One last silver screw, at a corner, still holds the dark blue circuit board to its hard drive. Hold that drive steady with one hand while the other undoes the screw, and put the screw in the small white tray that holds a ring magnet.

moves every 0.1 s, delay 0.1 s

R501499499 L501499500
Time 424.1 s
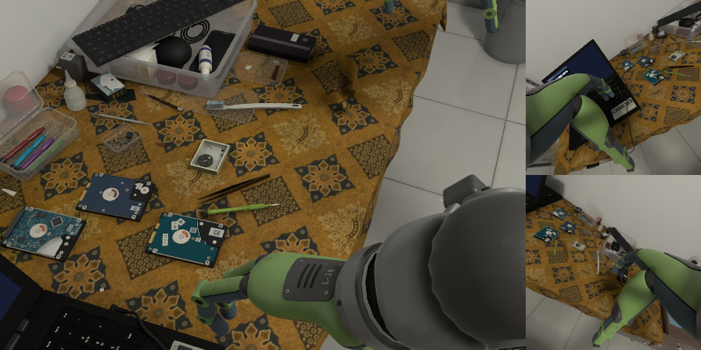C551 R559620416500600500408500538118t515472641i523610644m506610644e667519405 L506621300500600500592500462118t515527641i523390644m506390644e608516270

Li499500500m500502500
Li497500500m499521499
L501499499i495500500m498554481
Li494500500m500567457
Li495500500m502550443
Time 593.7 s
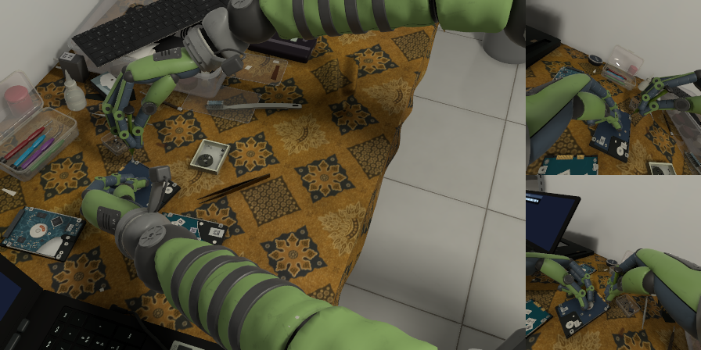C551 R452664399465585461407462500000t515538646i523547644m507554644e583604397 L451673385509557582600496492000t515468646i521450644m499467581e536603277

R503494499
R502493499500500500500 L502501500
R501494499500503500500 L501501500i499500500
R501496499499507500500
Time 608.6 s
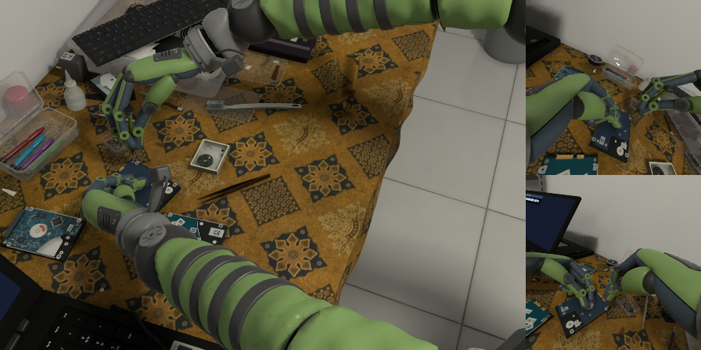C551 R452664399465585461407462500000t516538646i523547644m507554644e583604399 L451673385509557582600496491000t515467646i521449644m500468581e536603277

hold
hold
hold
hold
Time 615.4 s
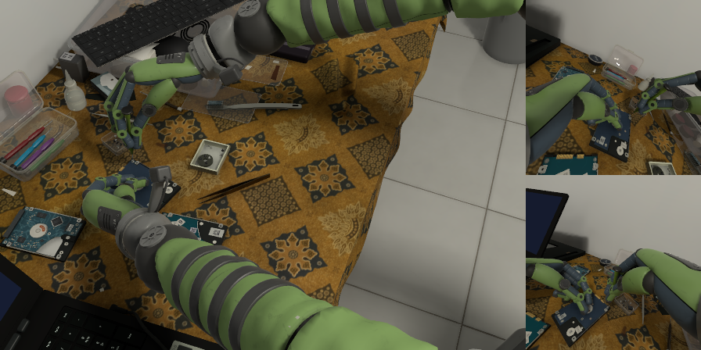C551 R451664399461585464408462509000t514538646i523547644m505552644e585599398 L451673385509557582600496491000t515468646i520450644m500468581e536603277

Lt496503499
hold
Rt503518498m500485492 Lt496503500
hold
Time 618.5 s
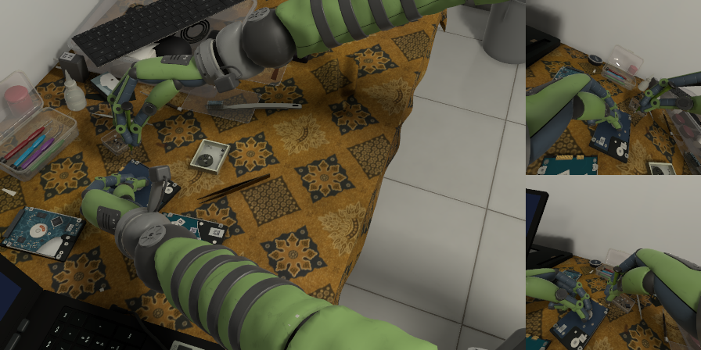C551 R451662398454584471413462531000t514538646i523547644m505552645e588590399 L451673385509557582600496491000t515468646i520449644m500468581e536603277

R503502496499511500500e493491459 L501502499
R502500497499514500500e492492443 Lt497502500
R501498498498518501500
R501496498498519501500 L501501500t497502500
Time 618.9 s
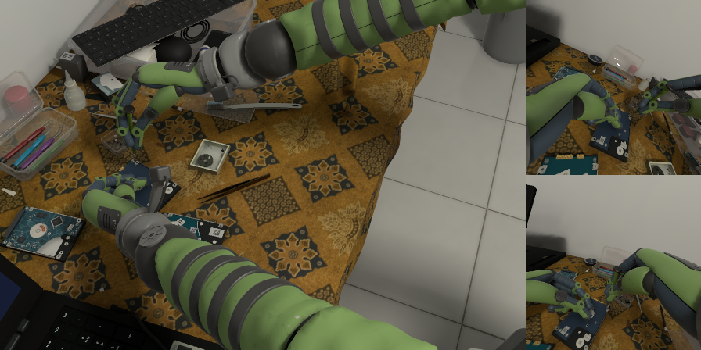C551 R452663398452584475416464541000t514538646i523547644m505552645e587587389 L451673385509557582600496491000t515467646i520449644m500468581e536603277

R501495498498522501500
R501496497497527501500 L502502500
R500497495497532501500
R499497494497532501500
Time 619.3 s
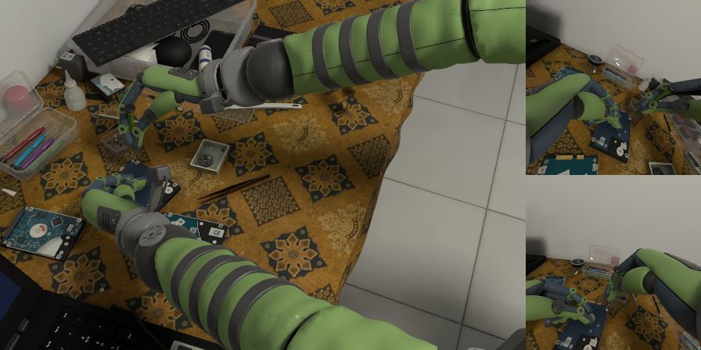C551 R452663398447583485429465561000t514538646i523547644m505552645e585588367 L451673385509557582600496491000t515468646i520449644m500468581e536603277

R499497494497528501500
R500499496498522501500
R500501497499515501500t500518497i498492496m501485492
R500502498
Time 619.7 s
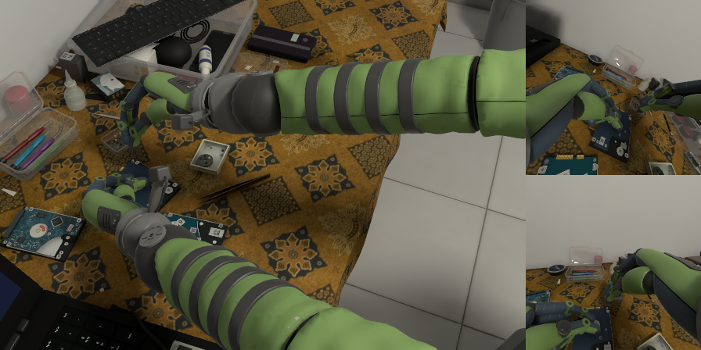C551 R451662397444583500452468582000t514538646i523547644m505552645e584597350 L451673385509557582600496491000t515468646i520449644m500468581e536603277

R500503500
R501503501
R501503501500501500500
Ri498494497
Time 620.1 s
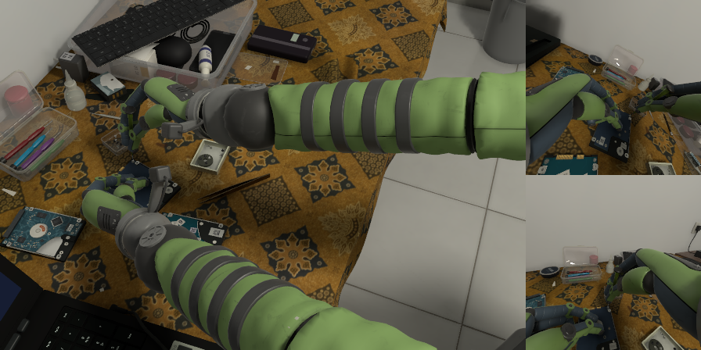C551 R451663397443582504458467585000t514537646i523546643m506552645e583600348 L451673385509557582600496492000t515468646i520449644m500468581e536603277

hold
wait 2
R501501500
R501502500500499500500
R501502501500496500500
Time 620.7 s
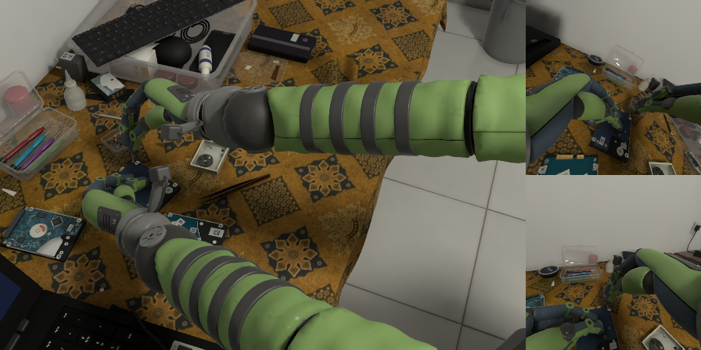C551 R451663397443582504459467585000t514537646i523546643m506552645e583601348 L451673385509557582600496492000t515468646i520449644m500468581e536603277

R502502501501492500500
R502502502501485500500t502519497
R502502503502480499500
R502502504502476499500
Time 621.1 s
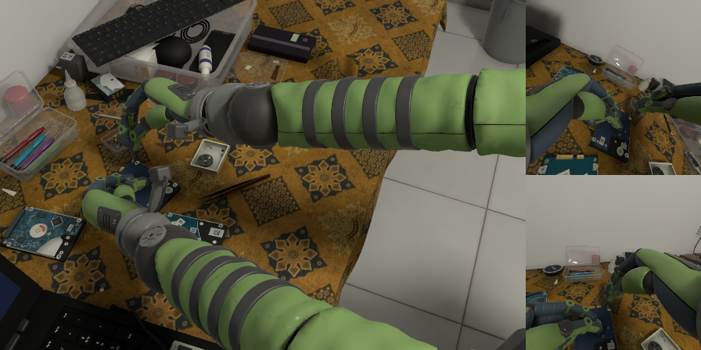C551 R451663397443582501452466581000t514537646i523546643m506553645e583599349 L451673385509557582600496492000t515468646i520449644m500468581e536603277

R502502504502475499500
R502503504502474500500
R502503504502475500500
R502503503502476500500
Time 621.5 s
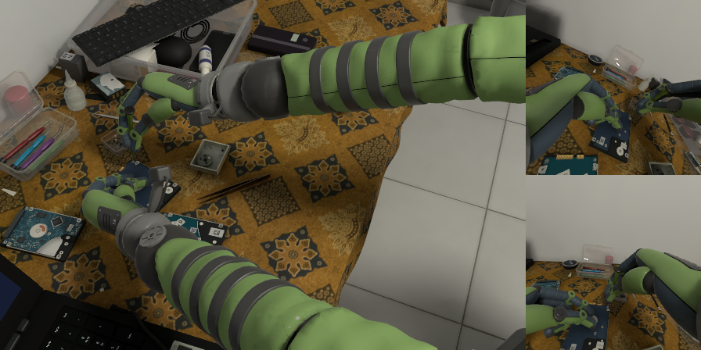C551 R451664397445583488432465565000t514537646i523547643m506553645e584591362 L451673385509557582600496492000t515468646i520449644m500468581e536603277

R502503503502477499500 L501502500
R501502502502480499500e506504572
R501502502502484500500
R501502501501487500500
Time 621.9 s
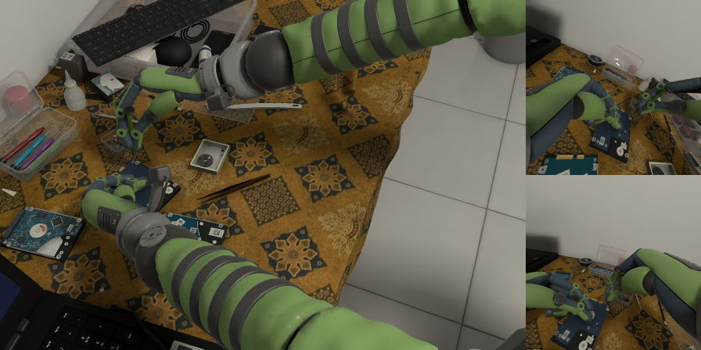C551 R452664398450584477418464544000t514538646i523547643m506553645e586588384 L451673385509557582600496492000t515468646i520449644m500468581e536603277

R502502501501489500500
R501500503500490501500e503514533
R501501502501490500500 Lt497500499
R501501502501486500500
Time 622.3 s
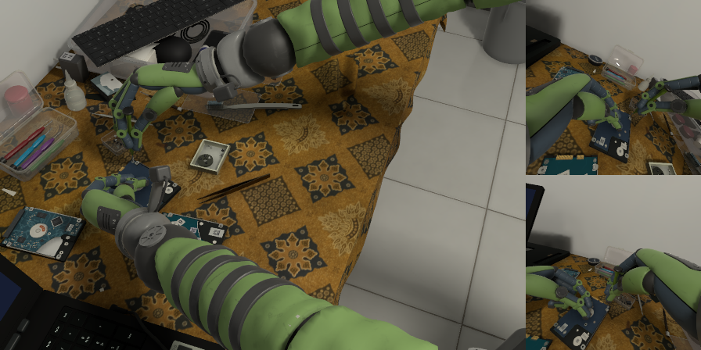C551 R451664398453584472413462532000t514538646i523547643m506553644e588591399 L451673385509557582600496492000t515468646i520449644m500468581e536603277

R501501501502481499500
R501501503502477499500t503518497
R501501502503476499500
R502501501502482499500
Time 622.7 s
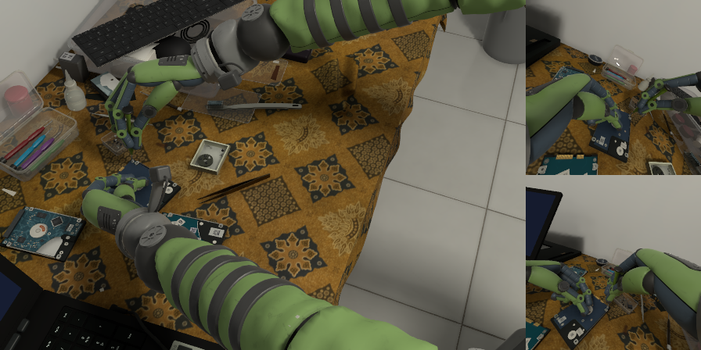C551 R451664398459585466409462515000t514538646i523547643m506553644e585596398 L451673385509557582600496491000t515467646i520449644m500468581e536603277

Lt497502500
hold
hold
hold
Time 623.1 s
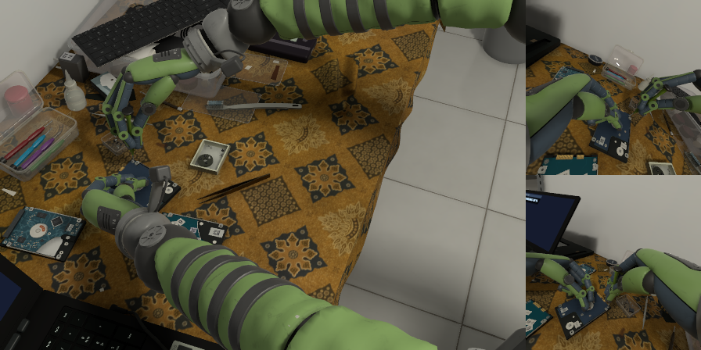C551 R452664399465585462407462500000t514538645i523547643m506553644e583604399 L451673385509557582600496491000t515468646i520449644m500468581e536603277

hold
hold
hold
hold
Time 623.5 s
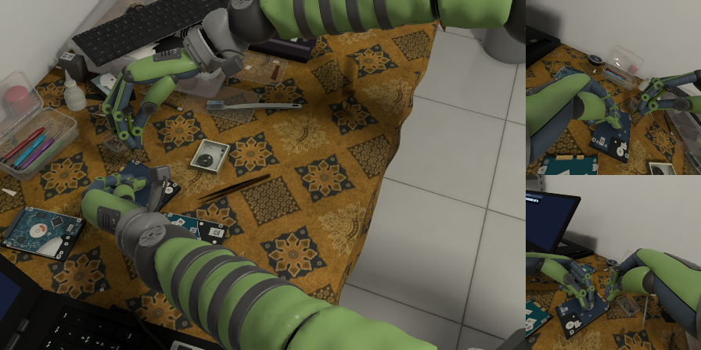C551 R452664399465585461407462500000t515538645i523547643m506553644e583604399 L451673385509557582600496492000t515468646i520449644m500468581e536603277

hold
hold
hold
hold
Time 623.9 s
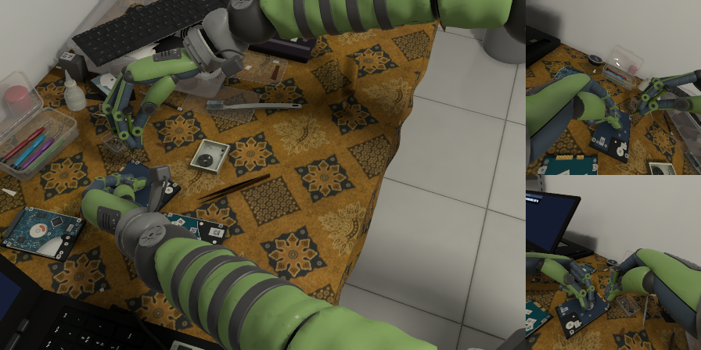C551 R452664399465585461407462500000t515538645i523547643m506553644e583604399 L451673385509557582600496492000t515468646i520449644m500468581e536603277

hold
hold
hold
hold
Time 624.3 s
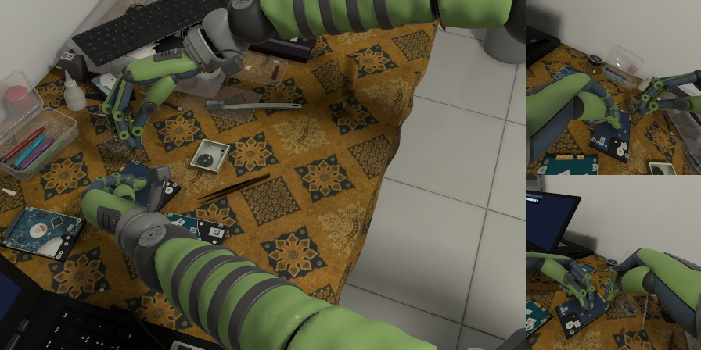C551 R452664399465585461407462500000t515538645i523547643m506553644e583604399 L451673385509557582600496492000t515468646i520449644m500468581e536603277

hold
hold
R502497499
R502491499
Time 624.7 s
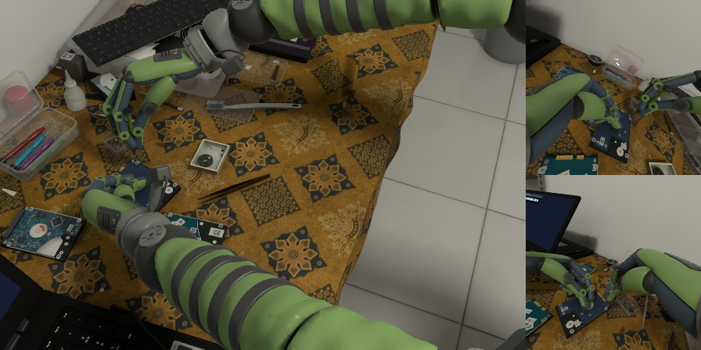C551 R452664399466586461407463500000t515538645i523547643m506552644e583604399 L451673385509557582600496492000t515468646i520449644m500468581e536603277

R502490499
R502492500 Li499500500
R502495500
hold
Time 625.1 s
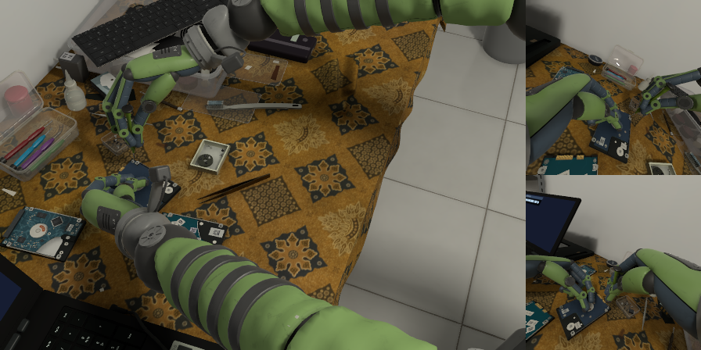C551 R452662398466586461407463500000t515538645i523547643m506552644e584602398 L451673385509557582600496492000t515468646i520449644m500468581e536603277

hold
hold
Lt497500500i500501500
hold
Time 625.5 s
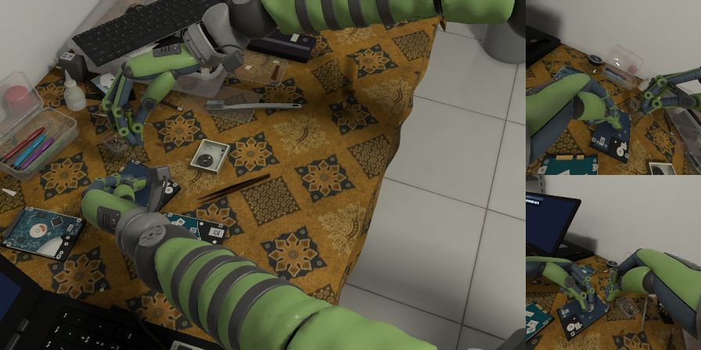C551 R452662398466586461407463500000t515538645i523547643m506552644e584602398 L451673385509557582600496492000t515468646i520449644m500468581e536603277

hold
hold
hold
Lt497500499
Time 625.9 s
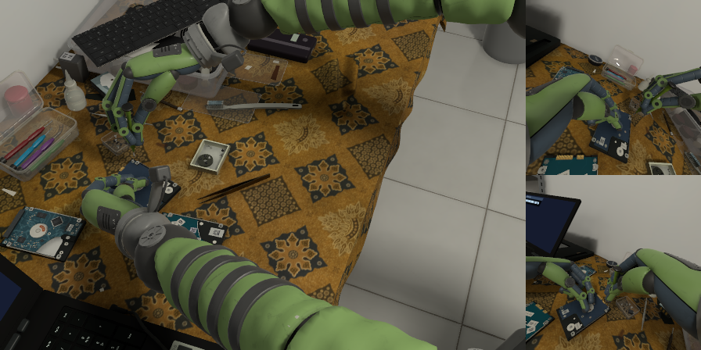C551 R452662398466586461407463500000t515538645i523547643m506552644e584602398 L451673385509557582600496492000t515468646i520449644m500468581e536603277

hold
hold
Li501500500
hold
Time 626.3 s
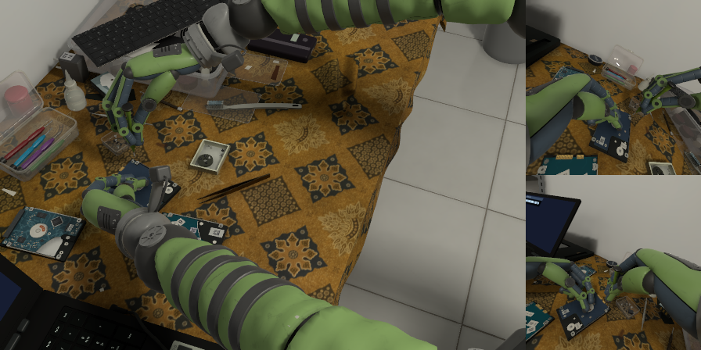C551 R452662398466586461407463500000t515538645i523547643m506552644e584602398 L451673385509557582600496491000t515467646i520449644m500468581e536603277

hold
hold
Li499501500
hold
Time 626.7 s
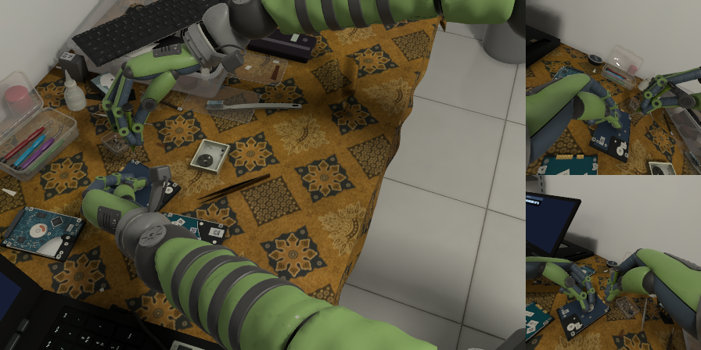C551 R452662398466586461407463500000t515538645i523547643m506552644e584602398 L451673385509557582600496491000t515467646i521449644m500468581e536603277

Lt497502500
hold
hold
hold
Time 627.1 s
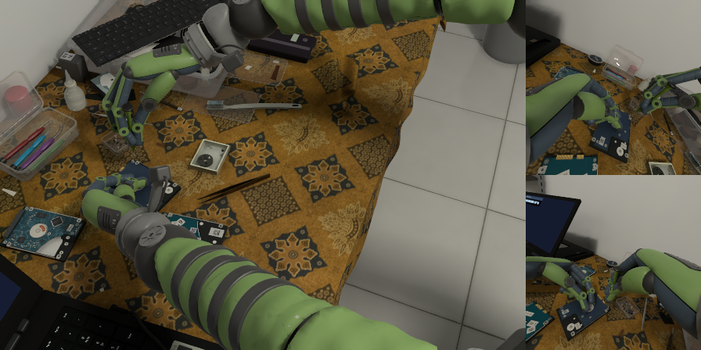C551 R452662398466586461407463500000t515538645i523547643m506552644e584602398 L451673385509557582600496491000t515468646i521449644m500468581e536603277

hold
R501499501500503500500
R501500501499507500500
R502500499498513500500
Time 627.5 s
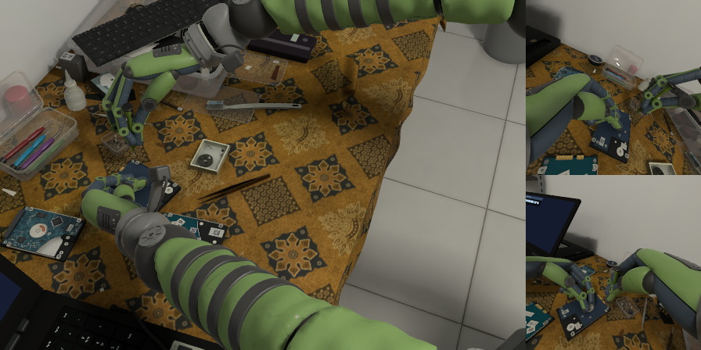C551 R452662399465586462407463501000t515538645i523547643m506552644e584602398 L451673385509557582600496492000t515468646i521449644m500468581e536603277

R502500498498518501500
R503499498498518501500
R503500498499515500500
R503500498499512500500
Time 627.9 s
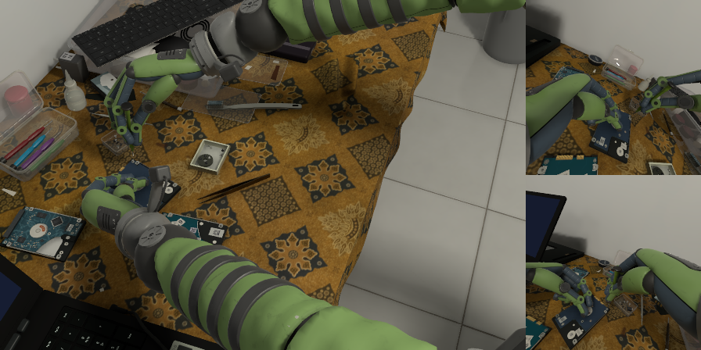C551 R452662398458584466409462517000t515538645i523547643m506552644e586594397 L451673385509557582600496491000t515468646i521449644m500468581e536603277

R502499498499510500500
R502499499499510500500
R503500498499509500500 Lt497500499
R504502496499509499500
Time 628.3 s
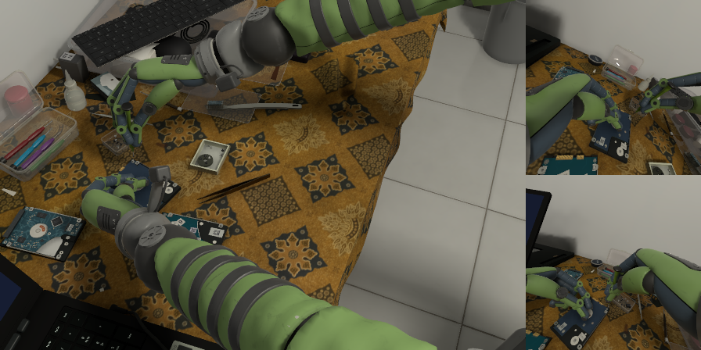C551 R452662398454584470412463529000t515538645i523547643m506552644e588590398 L451673385509557582600496492000t515468646i521449644m500468581e536603277

R504502497499510499500e496492474
R503501497499513500500e493491452
R502499498499516501500
R501497497498519501500 Lt497502500
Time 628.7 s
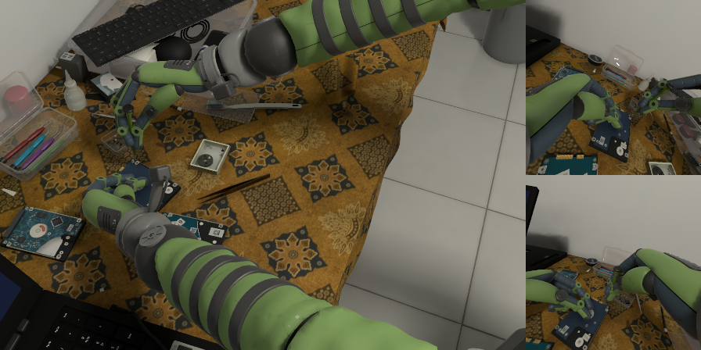C551 R452663398452584474415464539000t515538645i523547643m506552644e587587392 L451673385509557582600496491000t515467646i521449644m500468581e536603277

R500495498498520501500
R500497497497524501500
R500497496497530501500
R500497495497532501500
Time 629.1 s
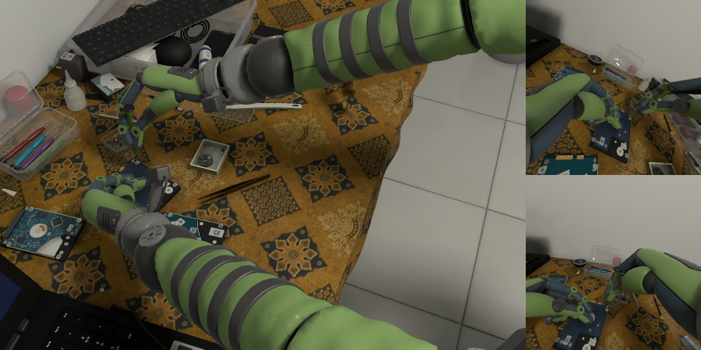C551 R452663398447583483426465558000t515538645i523547643m506552644e585587370 L451673385509557582600496491000t515468646i521449644m500468581e536603277

R499496494497531501500
R499497495498525501500
R500500496498519501500
R500502497499512501500
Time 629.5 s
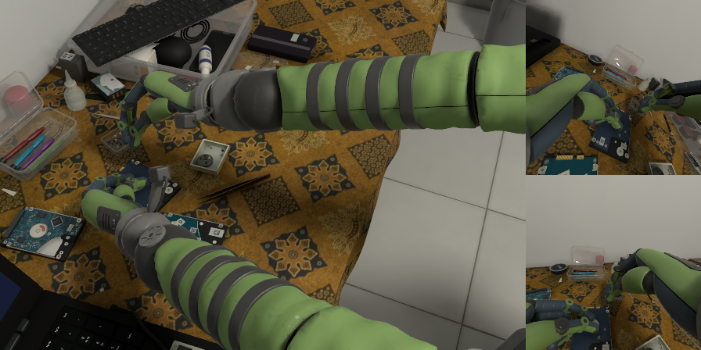C551 R451662397444583499450467580000t515538645i523547643m506552644e584596351 L451673385509557582600496491000t515468646i521449644m500468581e536603277

R501503499
R501503500
R501503501
hold
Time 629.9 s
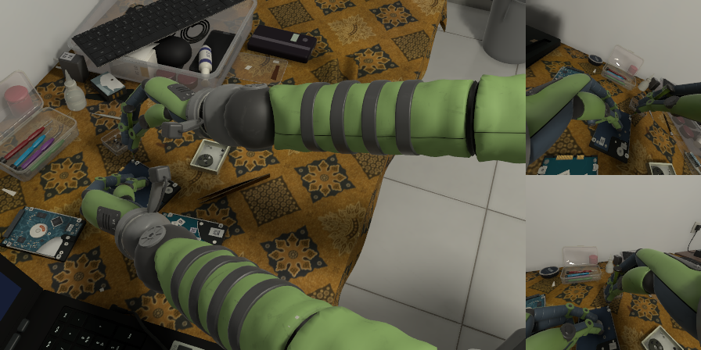C551 R451663397443582504458468585000t515538645i523547643m506552644e583601347 L451673385509557582600496492000t515468646i521449644m500468581e536603277

hold
hold
R501499500
R500498500
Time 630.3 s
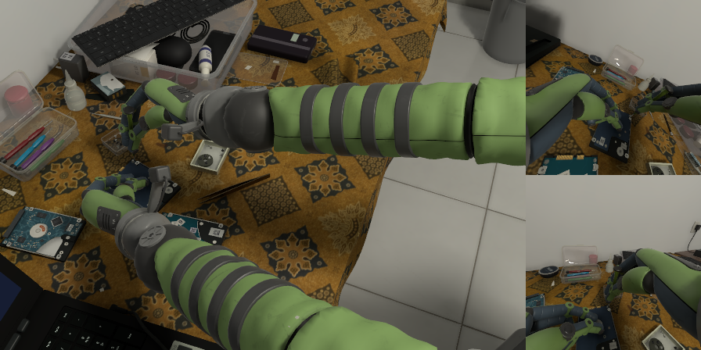C551 R451664397443582504459468585000t515538645i523547643m506552644e583601347 L451673385509557582600496492000t515468646i521449644m500468581e536603277

hold
hold
R500500500
Lt496500499
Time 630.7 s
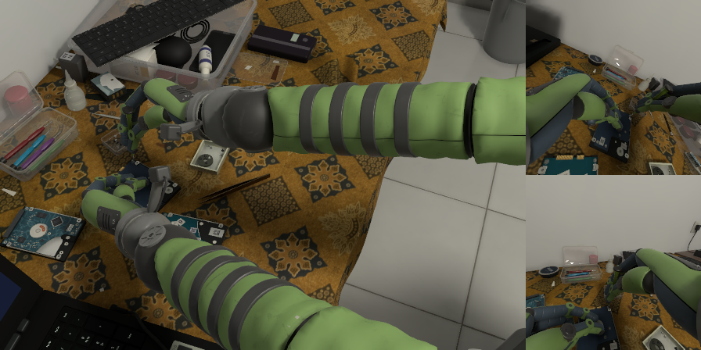C551 R451663397443582504459468585000t515538645i523547643m506552644e583601348 L451673385509557582600496492000t515468646i521449644m500468581e536603277

hold
hold
hold
hold
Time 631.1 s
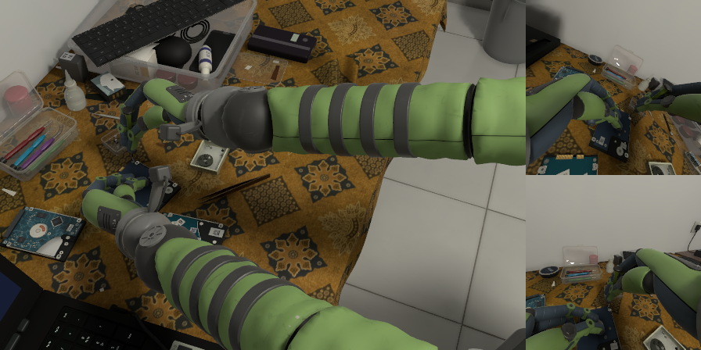C551 R451663397443582504459468585000t515538645i523547643m506552644e583602348 L451673385509557582600496491000t515467646i521449644m500468581e536603277

R502499501
R502498501 Lt497502500
hold
R501499501 Lm501500501
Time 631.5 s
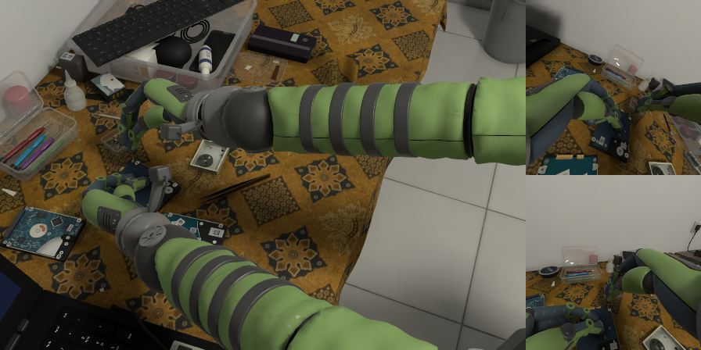C551 R451663397443582504459468585000t515538645i523547643m506552644e583602348 L451673385509557582600496491000t515468646i521449644m500468581e536603277

Li499501499
R501500501
hold
hold
